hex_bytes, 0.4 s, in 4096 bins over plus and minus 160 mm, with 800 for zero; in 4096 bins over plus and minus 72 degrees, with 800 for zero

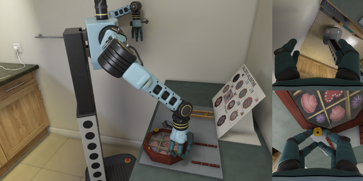R 162 599 600, 6 100 -6, 72 0 70, 22, tips 19 -19 131, 19 20 131, -19 8 128, -19 -7 128. L -5 286 1474, 0 100 0, 25 0 -97, 106, tips 19 61 131, 19 -61 131, -19 -61 131, -19 61 131. Base. Camera 662, -2 44 90, 100 4 0

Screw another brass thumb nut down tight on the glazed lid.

8458AA7F2799801301B347FF7B98038008478038008AC82D80074682E8008008008008008000D1800800800800800800800800800800800800800800800
